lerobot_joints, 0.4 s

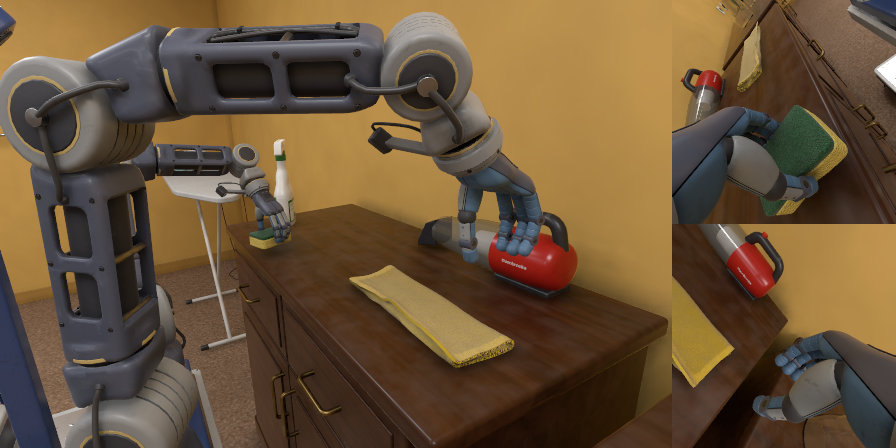R joints 26 -3 -8 95 23 58 -42, 588 -316 192, 0 0 -100, 100 0 0, 40, tips 13 13 105, 18 66 106, 3 66 105, -10 66 102. L joints -80 -46 -91 100 -9 75 -83, 531 339 44, 1 0 -100, -31 95 0, 53, tips 13 -8 104, 17 -74 105, 3 -74 105, -11 -72 102. Torso joints 316. Camera 253 -606 348, 43 86 -28, 89 -46 -5
{"right_j1.pos": 26.4, "right_j2.pos": -2.7, "right_j3.pos": -7.7, "right_j4.pos": 95.1, "right_j5.pos": 23.1, "right_j6.pos": 57.8, "right_j7.pos": -41.7, "right_grip.pos": 49, "right_thumb_x.pos": 13.0, "right_thumb_y.pos": 13.1, "right_thumb_z.pos": 104.6, "right_index_x.pos": 17.8, "right_index_y.pos": 65.6, "right_index_z.pos": 105.6, "right_middle_x.pos": 3.3, "right_middle_y.pos": 65.5, "right_middle_z.pos": 105.4, "right_ring_x.pos": -10.5, "right_ring_y.pos": 65.8, "right_ring_z.pos": 102.4, "left_j1.pos": -79.7, "left_j2.pos": -45.8, "left_j3.pos": -90.6, "left_j4.pos": 99.6, "left_j5.pos": -9.1, "left_j6.pos": 75.4, "left_j7.pos": -83.1, "left_grip.pos": 66, "left_thumb_x.pos": 13.3, "left_thumb_y.pos": -8.2, "left_thumb_z.pos": 104.5, "left_index_x.pos": 17.3, "left_index_y.pos": -73.5, "left_index_z.pos": 105.1, "left_middle_x.pos": 3.4, "left_middle_y.pos": -74.3, "left_middle_z.pos": 105.3, "left_ring_x.pos": -10.8, "left_ring_y.pos": -71.7, "left_ring_z.pos": 102.4, "t1.pos": 315.5}

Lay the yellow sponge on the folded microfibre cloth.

{"right_j1.pos": 26.4, "right_j2.pos": -2.7, "right_j3.pos": -7.7, "right_j4.pos": 95.0, "right_j5.pos": 23.1, "right_j6.pos": 57.8, "right_j7.pos": -41.7, "right_grip.pos": 50, "right_thumb_x.pos": 12.8, "right_thumb_y.pos": 13.2, "right_thumb_z.pos": 104.6, "right_index_x.pos": 17.5, "right_index_y.pos": 66.6, "right_index_z.pos": 105.5, "right_middle_x.pos": 3.7, "right_middle_y.pos": 66.3, "right_middle_z.pos": 105.4, "right_ring_x.pos": -10.4, "right_ring_y.pos": 65.9, "right_ring_z.pos": 102.4, "left_j1.pos": -79.7, "left_j2.pos": -44.7, "left_j3.pos": -89.1, "left_j4.pos": 97.0, "left_j5.pos": -8.0, "left_j6.pos": 78.3, "left_j7.pos": -82.2, "left_grip.pos": 44, "left_thumb_x.pos": 13.2, "left_thumb_y.pos": -14.9, "left_thumb_z.pos": 104.4, "left_index_x.pos": 17.3, "left_index_y.pos": -69.9, "left_index_z.pos": 105.1, "left_middle_x.pos": 3.4, "left_middle_y.pos": -71.5, "left_middle_z.pos": 105.2, "left_ring_x.pos": -10.8, "left_ring_y.pos": -67.1, "left_ring_z.pos": 102.5, "t1.pos": 315.5}
